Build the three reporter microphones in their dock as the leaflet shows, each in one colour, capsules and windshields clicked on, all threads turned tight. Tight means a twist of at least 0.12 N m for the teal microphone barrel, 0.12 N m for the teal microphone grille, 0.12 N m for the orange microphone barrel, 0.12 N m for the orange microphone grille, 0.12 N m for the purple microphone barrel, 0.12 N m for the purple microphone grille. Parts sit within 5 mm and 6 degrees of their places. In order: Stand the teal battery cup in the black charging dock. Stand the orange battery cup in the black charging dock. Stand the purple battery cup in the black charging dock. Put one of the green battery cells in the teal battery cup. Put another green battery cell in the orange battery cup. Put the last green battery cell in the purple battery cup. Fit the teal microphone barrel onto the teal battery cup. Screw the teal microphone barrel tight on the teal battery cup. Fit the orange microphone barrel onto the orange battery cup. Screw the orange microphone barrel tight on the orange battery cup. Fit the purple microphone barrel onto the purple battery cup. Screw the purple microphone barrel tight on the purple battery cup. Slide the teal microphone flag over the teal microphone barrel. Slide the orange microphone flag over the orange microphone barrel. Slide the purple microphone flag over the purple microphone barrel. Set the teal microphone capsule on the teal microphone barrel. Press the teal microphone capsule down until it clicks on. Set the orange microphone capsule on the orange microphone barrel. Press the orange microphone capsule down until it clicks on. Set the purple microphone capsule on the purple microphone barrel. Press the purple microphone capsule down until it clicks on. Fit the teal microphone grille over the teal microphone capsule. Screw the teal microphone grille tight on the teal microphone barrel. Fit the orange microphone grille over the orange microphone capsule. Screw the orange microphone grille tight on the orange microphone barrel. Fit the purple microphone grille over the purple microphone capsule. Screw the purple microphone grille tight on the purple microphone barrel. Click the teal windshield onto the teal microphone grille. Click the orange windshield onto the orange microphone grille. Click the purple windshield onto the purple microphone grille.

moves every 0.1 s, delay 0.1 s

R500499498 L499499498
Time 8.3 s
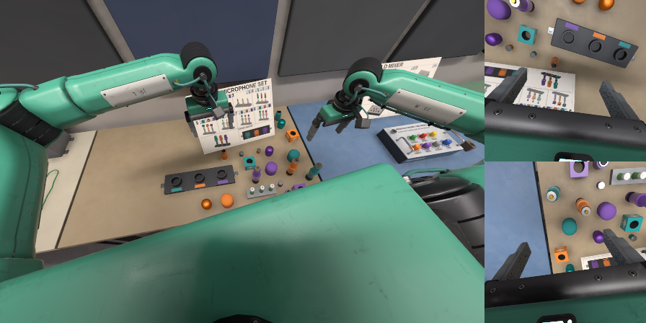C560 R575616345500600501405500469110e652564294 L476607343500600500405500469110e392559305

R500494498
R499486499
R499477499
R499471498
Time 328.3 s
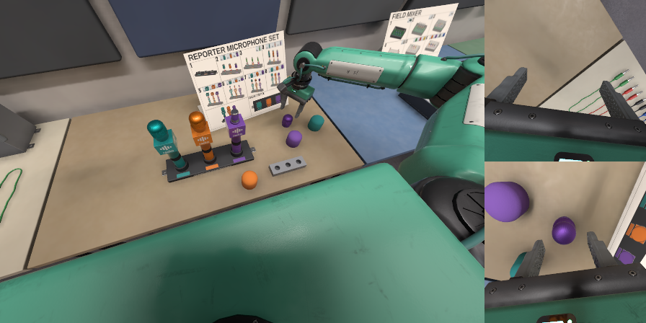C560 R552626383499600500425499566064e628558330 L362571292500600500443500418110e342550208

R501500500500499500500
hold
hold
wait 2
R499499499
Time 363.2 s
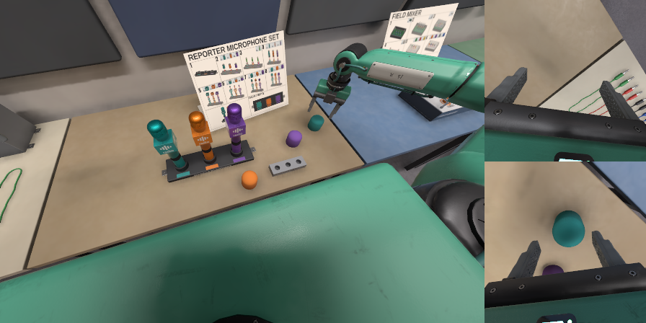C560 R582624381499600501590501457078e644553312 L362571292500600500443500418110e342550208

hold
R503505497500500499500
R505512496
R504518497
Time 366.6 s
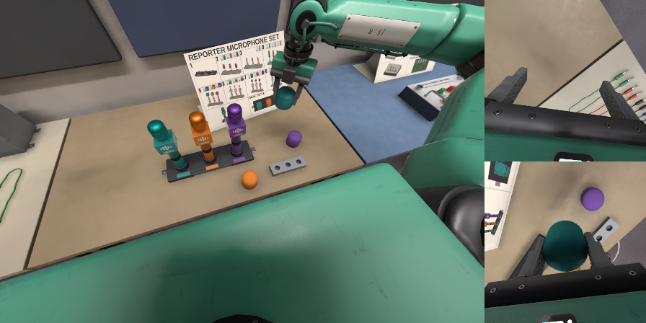C560 R531588359500600500590500457056e621537334 L362571292500600499443500418110e342550208

R462467485
R462467485e466477516
R462469484e464476514
R460473483e461477513
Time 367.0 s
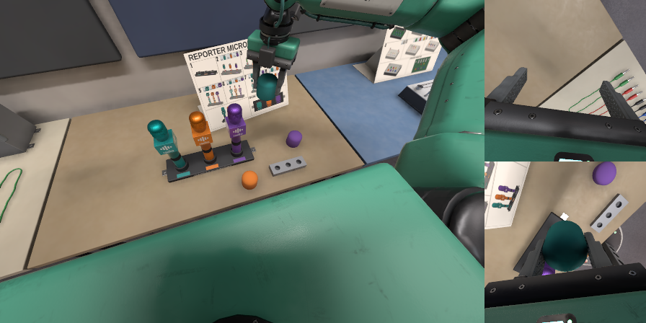C560 R514574353500600500590500457056e606527341 L362571292500600499443500418110e342550208

R456483483
R454492482500501500500
R453498481
R452499481
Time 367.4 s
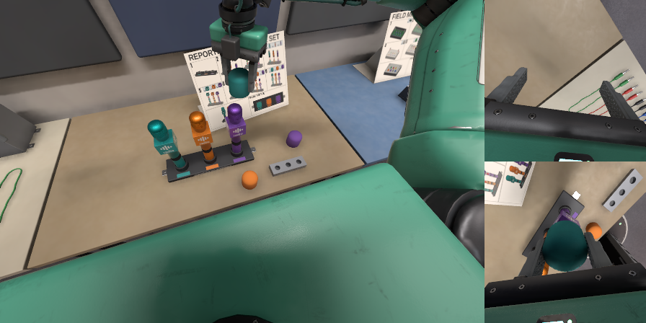C560 R494570345501600500590499456056e587520347 L362571292500600499443500418110e342550208

R452499481
R453500481
R453500481e451492502
R453500481
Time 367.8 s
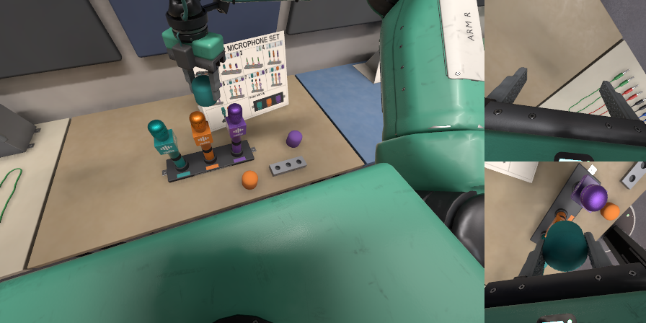C560 R470570335501600500590499456056e565517349 L362571291500600500443500418110e342550208

R453500481
R454502481
R458504483501500501500
R463505485
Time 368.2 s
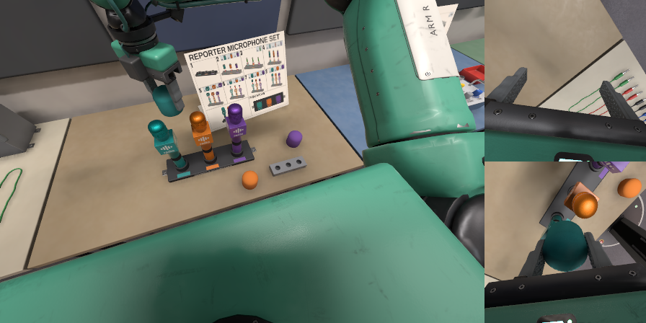C560 R452571328501600500590499456056e543515347 L362571292500600499443500418110e343550208

R474503489
R485502493
R495501497
R500499499
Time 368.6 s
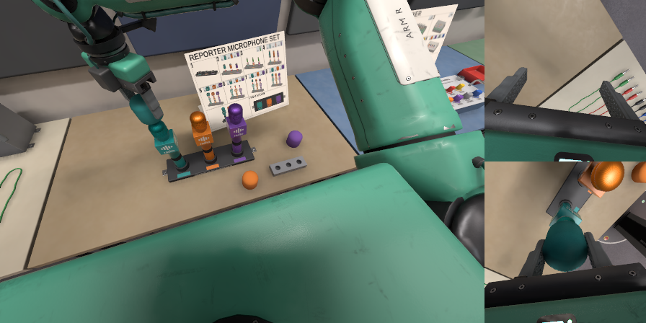C560 R444573325500600500590500456056e535516345 L363571292500600500443500418110e343550208

hold
hold
hold
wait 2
R503500500
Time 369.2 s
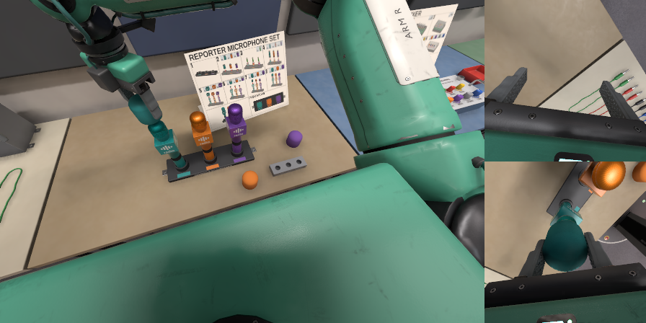C560 R444572325500600500590500456056e535516345 L363571292500600500443500418110e343550208

hold
hold
hold
R501504497
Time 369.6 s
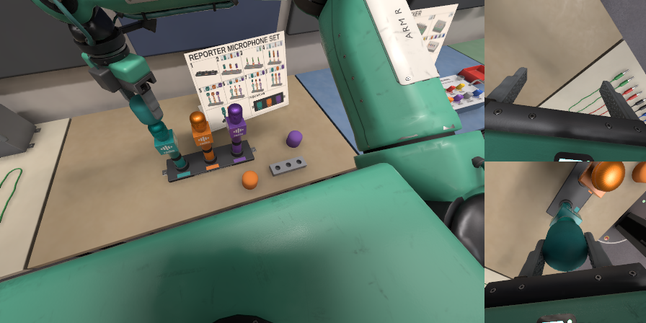C560 R444573325500600500590500456056e535516345 L363571292500600500443500418110e343550208

R500510496
R500514497
R501517499
R502518499
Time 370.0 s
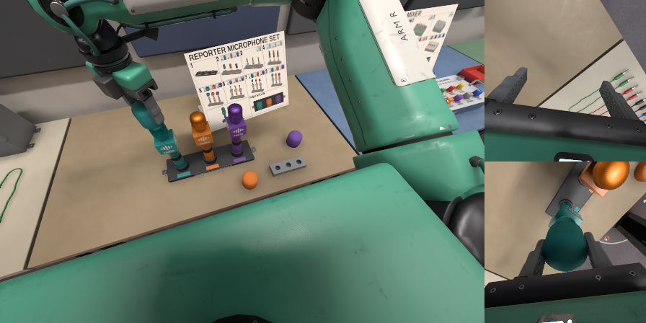C560 R444578324500600500590500456056e534518346 L363571292500600500443500418110e343550208

R502518500
R501518500
R501517499
R502512499
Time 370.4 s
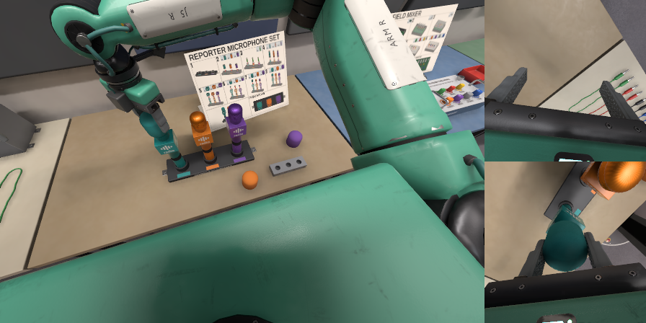C560 R444586324500600500590500456056e534522347 L363571292500600500443500418110e343550208

R501507499
R501506499
R502508500
R502512500
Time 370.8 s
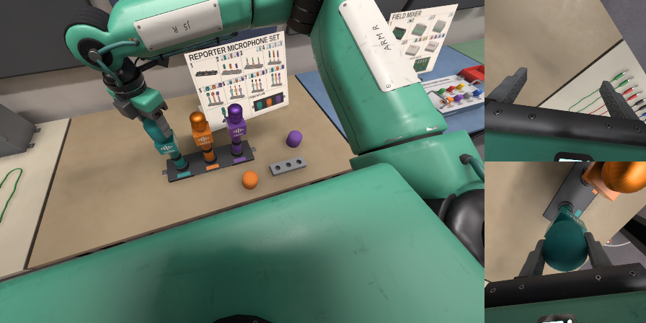C560 R443589324500600500590500456056e533523348 L362571292500600500443500418110e342550208

R502515500
R502517501
R502518501
hold
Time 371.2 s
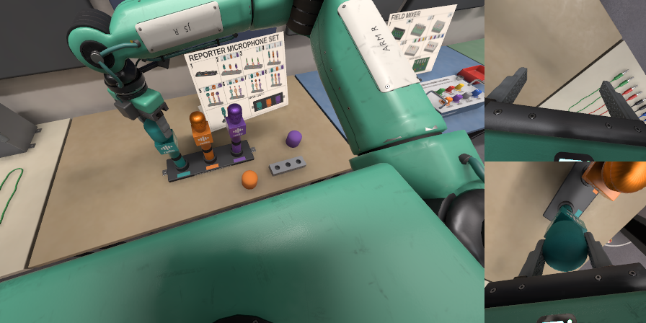C560 R443589325499600500590501456056e533524349 L362572292500600500443500418110e342550209

hold
R502512501
R502506500
R502503500
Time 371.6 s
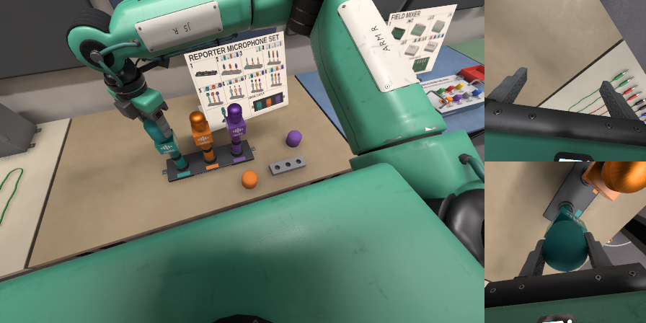C560 R443589324500600500590500456056e533524348 L362572292500600500443500418110e342550209

R502503500501499499516
R502502500
R502500499500500500500
hold
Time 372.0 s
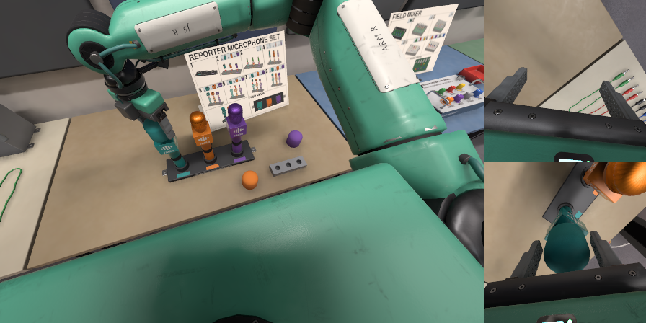C560 R444590324500600500590499457072e533524347 L363571292500600500443500418110e343550208

R502497499
R501488499
R501477499
R501465498
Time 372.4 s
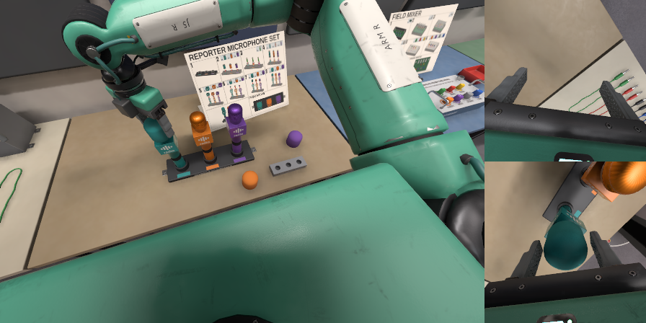C560 R444585324500600500590500457072e534521347 L363571291500600500443500418110e343550208

R504458498500500500506
R514465496
R526479493500499500500
R540491491
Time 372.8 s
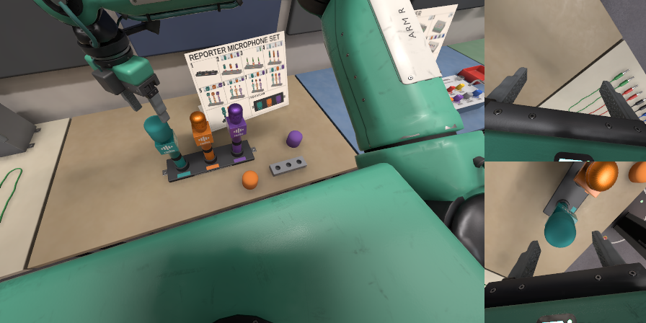C560 R451571322500600500590500457078e540514346 L363571292500600500443500418110e343550208

R550499488500498500500
R553507487
R551516487500498500500
R547525488499498500500
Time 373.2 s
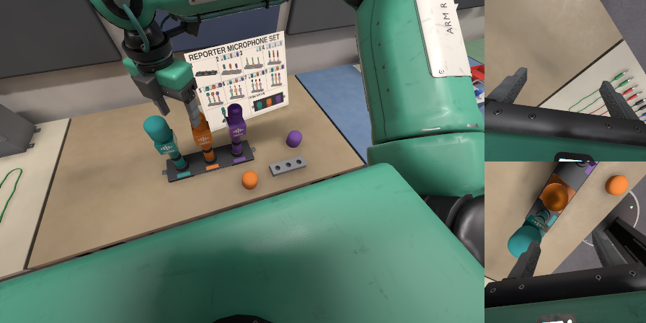C560 R473575317499600501592501460078e559515348 L362571292500600500443500418110e342550208

R543532489499498499500
R538539491
R533543492500499500500
R531545492500499500500
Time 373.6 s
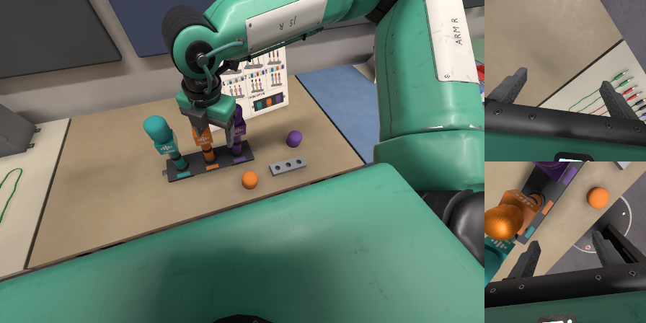C560 R487591314500600500592500462078e572523351 L362571292500600500443500418110e342550208

R531545492e520523504
R531545493500499499500e519523503
R531545493500498500500e520526502
R529542493
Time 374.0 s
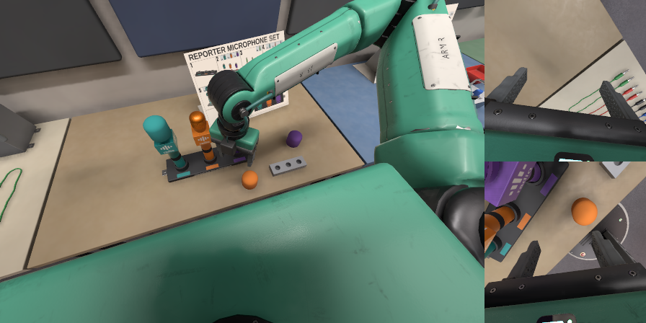C560 R500611311500600500593500463078e581534352 L362571292500600500443500418110e342550208

R526537494500499500500
R518526495
R511515497
R506507499
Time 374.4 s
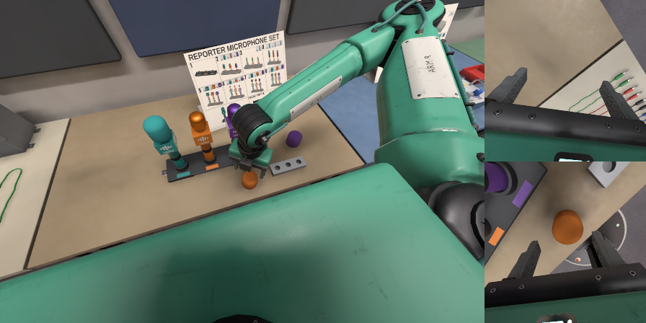C560 R508623309500600500593500464078e586543353 L362571292500600500443500418110e342550208

hold
hold
hold
R500506498
R499513497
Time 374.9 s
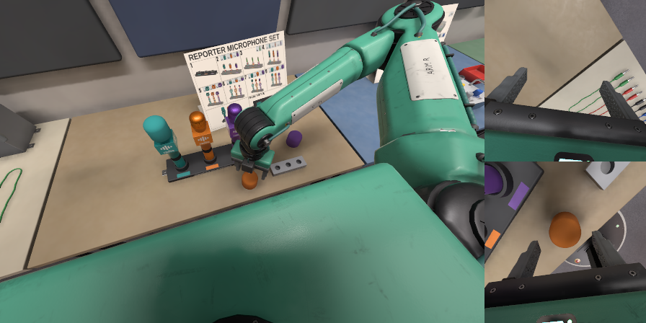C560 R508624309500600500593500464078e586544353 L362571292500600500443500418110e342550208

R500519498e491511502
R501523499
R502525499
R502523500
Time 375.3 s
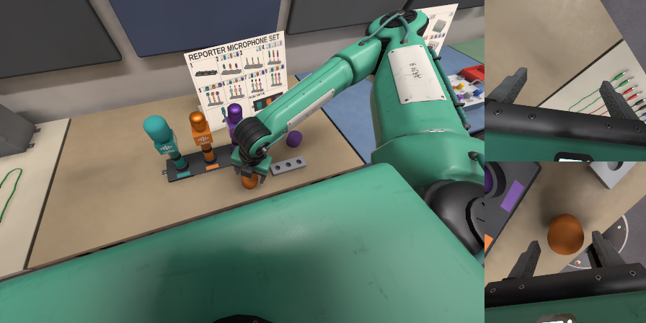C560 R508633309500600500593500464078e584550354 L362571292500600500443500418110e342550208

R501516500
R501509499
hold
hold
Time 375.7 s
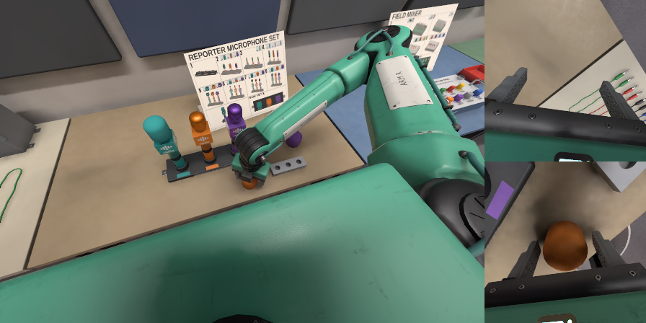C560 R508639309500600500593500464078e584554354 L362571292500600500443500418110e342550208

R501499500500500499469
hold
hold
hold
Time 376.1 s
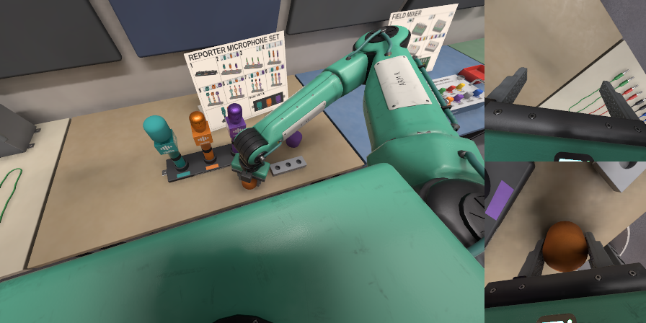C560 R508639309501600500593499464057e583554354 L362571292500600500443500418110e342550208

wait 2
R500491499
R499480500e500486499
R495467503e501476499
R490457506500500501500e499469497
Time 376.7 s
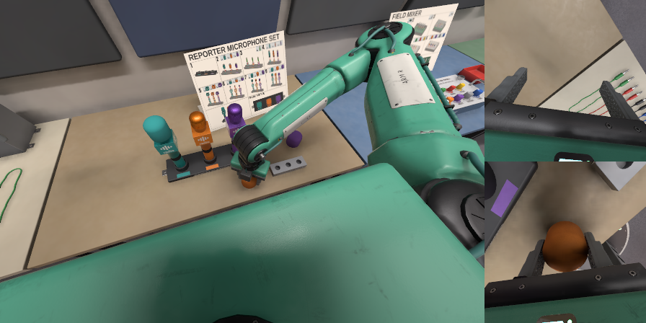C560 R507631310501600500593499464057e583548354 L362571292500600500443500418110e342550208

R486453508
R484453509
R483454510
R483454510
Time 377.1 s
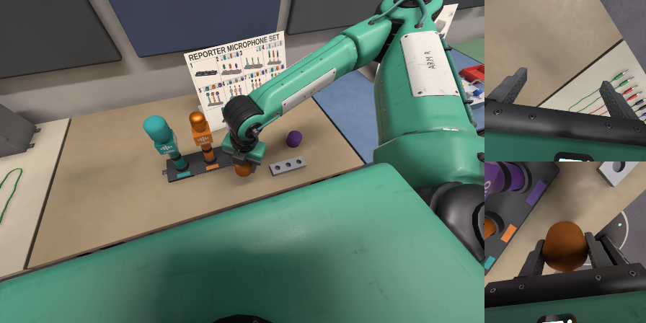C560 R501613313500600500593500464057e582535352 L362571292500600500443500418110e342550208

R483454510e493473495
R483453510e492473494
R483453510e493477495
R484454510e491479495
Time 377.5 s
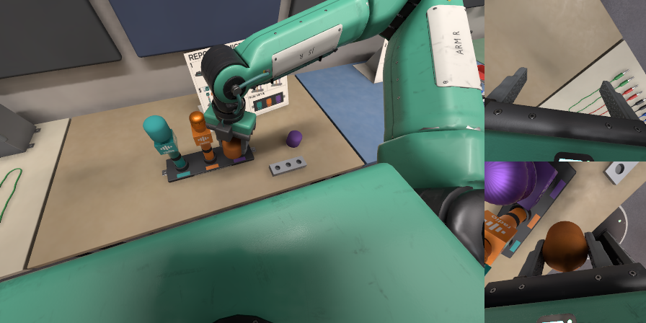C560 R493593318500600500593500464057e578523350 L362571292500600500443500418110e342550208

R484455510e490480495
R482458511e487483495
R477469514e482488498
R473481517
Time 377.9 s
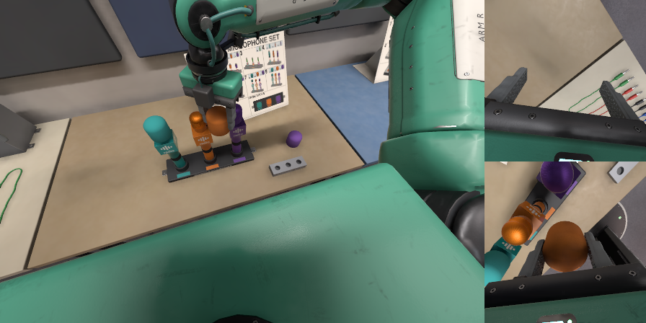C560 R483573324501600500593499464057e572515348 L362571292500600500443500418110e342550208

R471493519
R471502519
R478504514
R487502508
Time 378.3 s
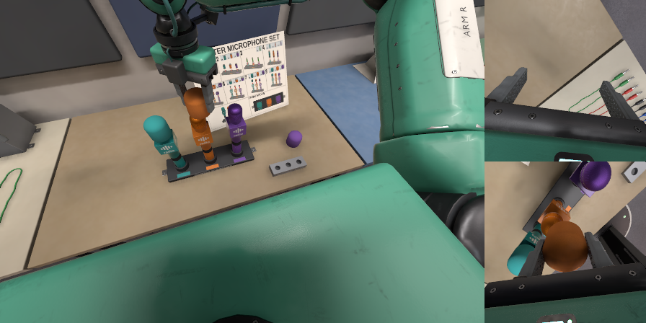C560 R472572331501600499593499464057e562516349 L362571292500600499443500418110e343550208

R496501503
hold
hold
R501499499
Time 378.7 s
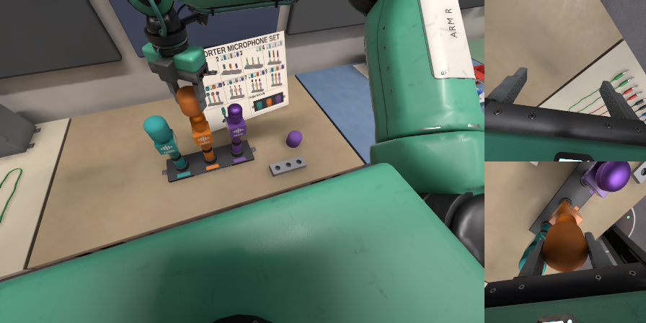C560 R469573332501600500593499464057e561517349 L362571291500600500443500418110e342550208

R501500499
R502504500
R504510501500500501500
R503514501
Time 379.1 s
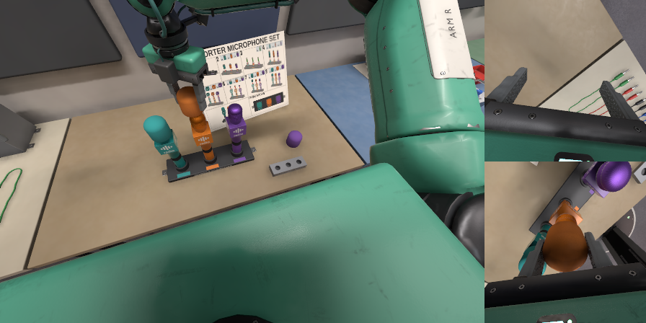C560 R469574333500600500593500464057e561518350 L362571292500600500443500418110e343550208

R502517500
R501518499
R501518499
R502518499
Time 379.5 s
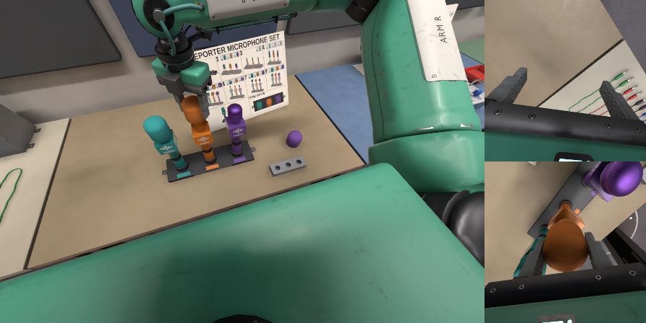C560 R469582333500600500593500464057e561522351 L362571292500600500443500418110e342550208

R502517500
R501513499
R501508499
R501506499
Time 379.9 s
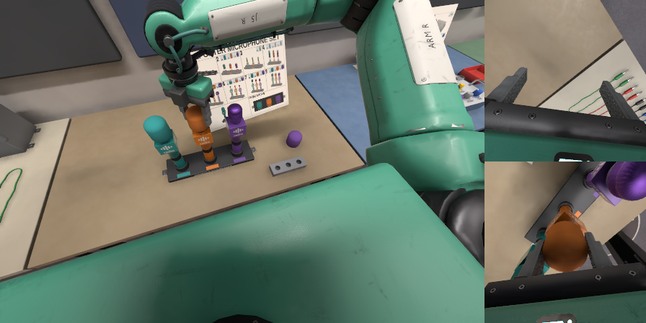C560 R469589333500600500593500464057e560525352 L362571291500600500443500418110e342550208

R501509500
R501512500
R502515500
R501517501
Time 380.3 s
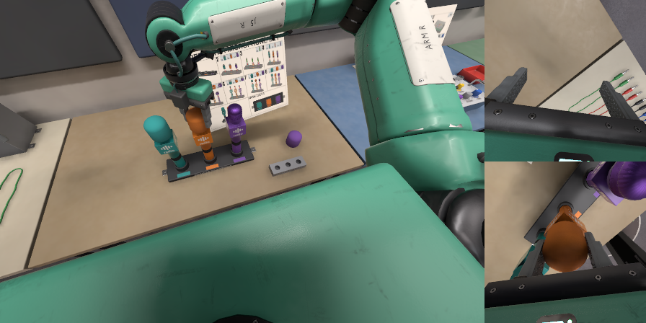C560 R469590333500600500593501464057e560525353 L362571292500600500443500418110e342550209

R501518501
hold
hold
R502512500
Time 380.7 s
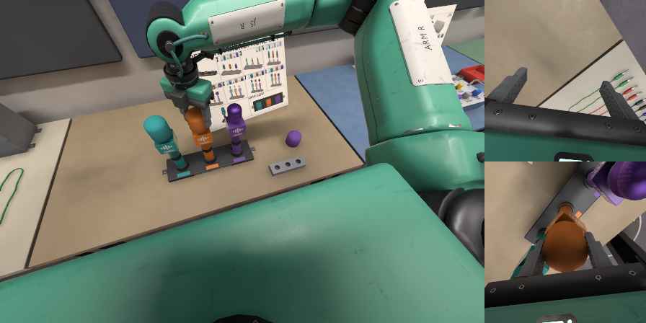C560 R469590334499600500593501464056e560525353 L362572292500600500443500418110e342550209

R502506500
R501503500
R501503500500500500515
R502502499
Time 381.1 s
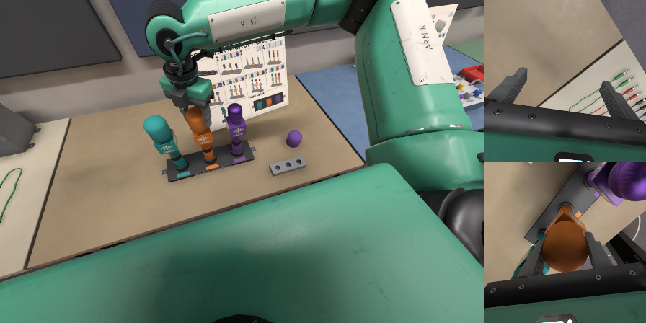C560 R469590333500600500593500464067e560525352 L362571292500600499443500418110e342550208

hold
hold
R501497499
R501490499
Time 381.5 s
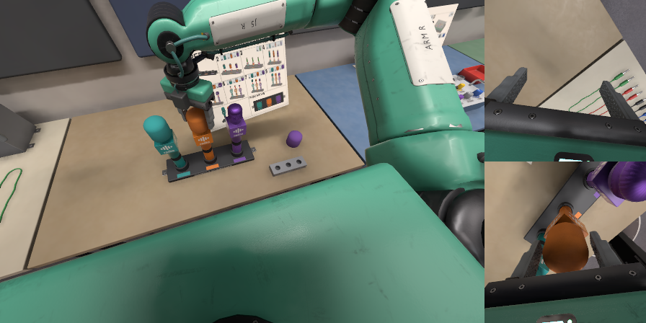C560 R470589333500600500593500464071e560525352 L362571291500600500443500418110e342550208

R501480499
R502467499
R503459500500500500506e503479492
R510465504500501500500
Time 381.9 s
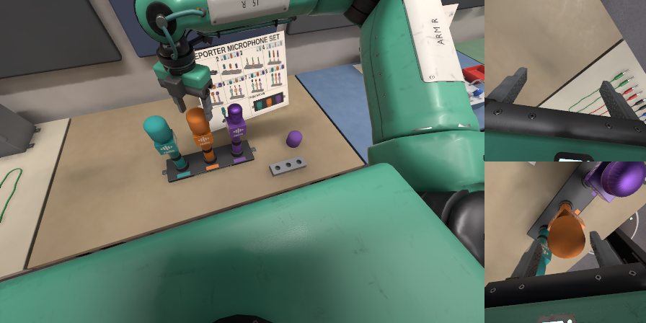C560 R470575333500600500593500464077e562518350 L362571291500600500443500418110e342550208

R518476510500502500500
R531489517500503500500
R541498522500504500500
R547504523500504500500
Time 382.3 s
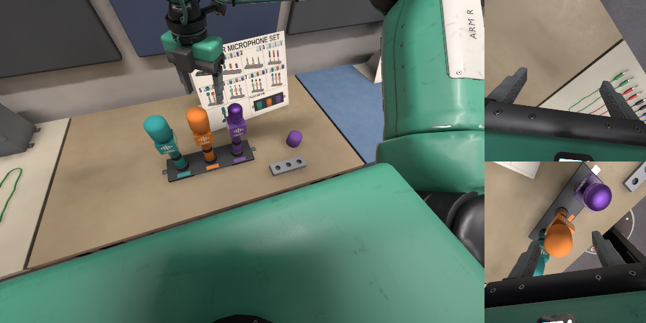C560 R482571340500600500592500460077e575517348 L362571292500600500443500418110e343550208

R548509521500504500500
R546516518500504500500
R543523515500504500500
R541529513500503500500
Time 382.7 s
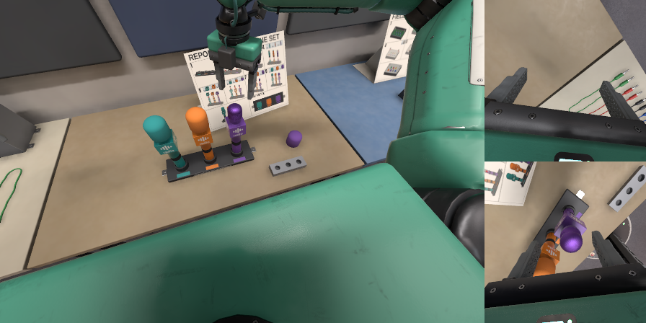C560 R501578349500600500589500455077e595525346 L362571291500600500443500418110e342550208

R540532511500503500500
R539533509500503500500e534520489
R539533508500504500500e532519487
R540534507500504500500e531519485
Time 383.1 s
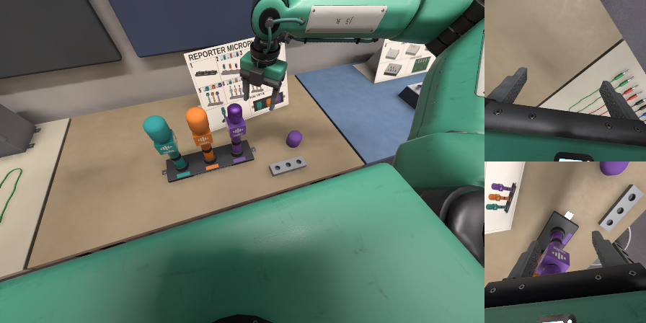C560 R518593354499600500587500450077e611534341 L362571291500600500443500418110e342550208

R540534506500503500500
R540533504500503500500
R540533503500503500500
R540533501500503499500
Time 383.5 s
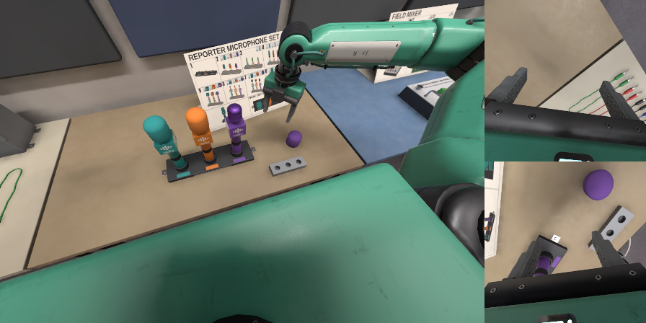C560 R535608357499600500584501446077e625543332 L362571292500600500443500418110e342550208

R540533500500503499500
R537530500500503500500
R533526499500503500500
R523518498
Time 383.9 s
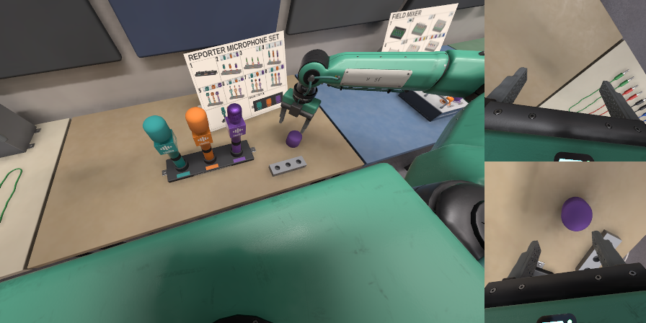C560 R551621357500600499581500442077e636550322 L362571292500600500443500418110e342550208

R514510498501501500500
R506504499
hold
hold
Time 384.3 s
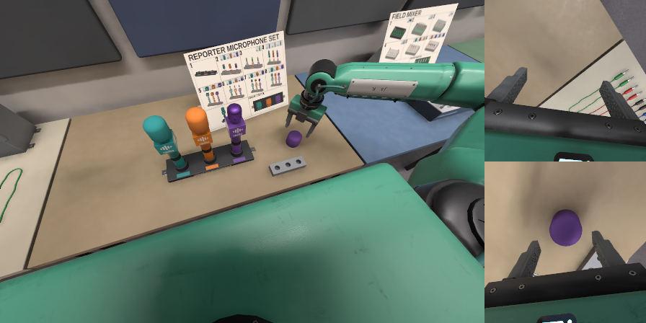C560 R555624357500600500581500441077e639552319 L362571292500600499443500418110e342550208

hold
hold
hold
R499500499
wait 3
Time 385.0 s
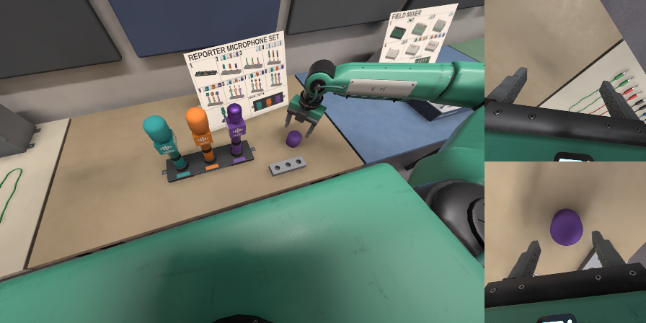C560 R554624357500600500581500441077e638552319 L362571292500600500443500418110e342550208

R502504500
R503511500e498499502
R503518500
R502522500500500500500
